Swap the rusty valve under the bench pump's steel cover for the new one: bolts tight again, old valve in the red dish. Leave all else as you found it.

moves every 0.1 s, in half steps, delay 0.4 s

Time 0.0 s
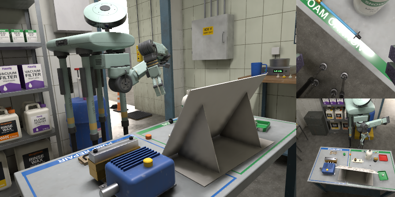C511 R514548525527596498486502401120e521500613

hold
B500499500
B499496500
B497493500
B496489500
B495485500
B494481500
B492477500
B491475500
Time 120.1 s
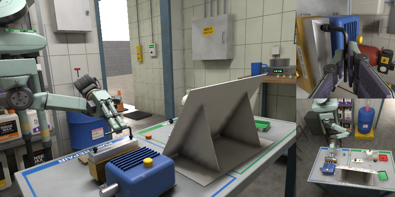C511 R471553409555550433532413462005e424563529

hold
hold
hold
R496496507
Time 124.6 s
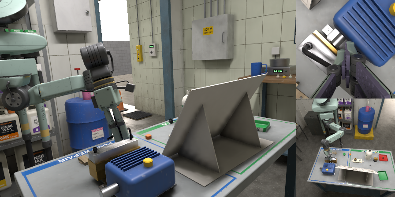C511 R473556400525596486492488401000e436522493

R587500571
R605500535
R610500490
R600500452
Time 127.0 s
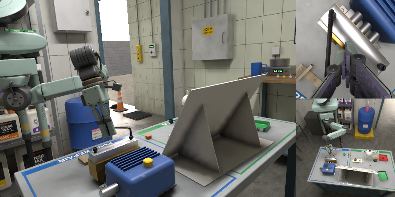C511 R464556410524596486493487401000e435523504

R527502567
R548500569
R574500558
R594500540e501510503
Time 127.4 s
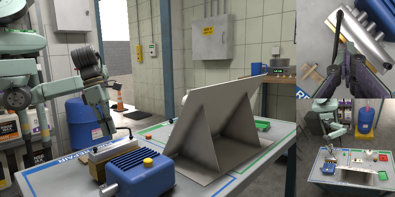C511 R464556414524596486493487401000e434523508

R603500505
R598500470
R581498434
R555500412
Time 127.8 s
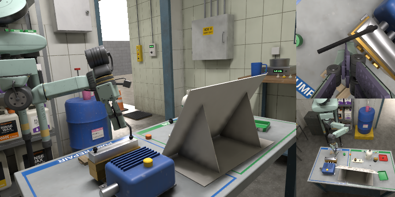C511 R473556427524596486493487401000e432525518

R519498397
R487498392
R449498405
R423500428
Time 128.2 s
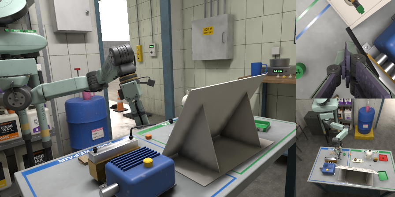C511 R492556423523596486493487401000e435524507

R403500461
R395500494
R403500536e501514559
R419502566e498514578
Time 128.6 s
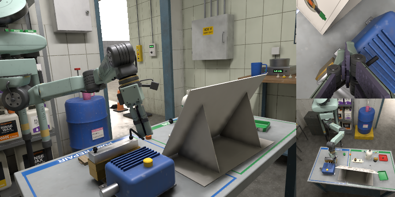C511 R493556405523596486493488401000e436522489

R448502591e492514594
R479502602
R518502602
R549502591
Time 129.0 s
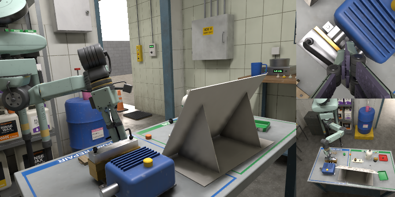C511 R471556401525596486493487401000e436523494

R579500568
R597500539
R604500500
R598500465
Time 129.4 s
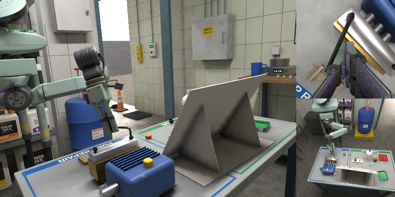C511 R466556420525596485492487401000e434525513

R576498431
R553498408
R516498395
R480498397
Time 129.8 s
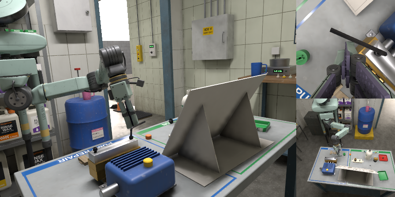C511 R481557429524596486493487401000e433526515

R444500411
R419500430e500504471
R402500467
R396500500
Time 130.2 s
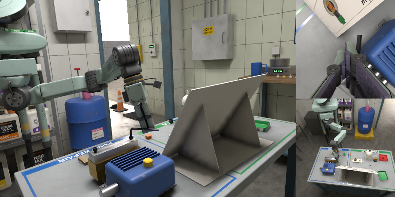C511 R495557415523596486493487401000e436523495

R407500541
R421502570
R454502592
R485502604
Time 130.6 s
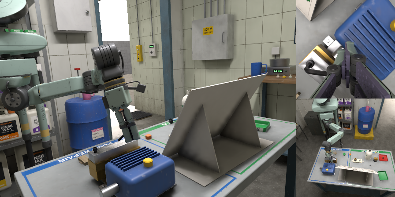C511 R480557398525596486492488401000e436523488

R524502603
R555502590e485518565
R583500563e494512527
R601500533
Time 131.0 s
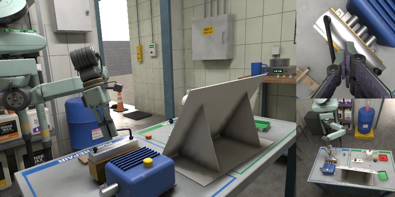C511 R465557410525596485492487401000e435524504

R604500493
R595500460
R574498427
R547498406
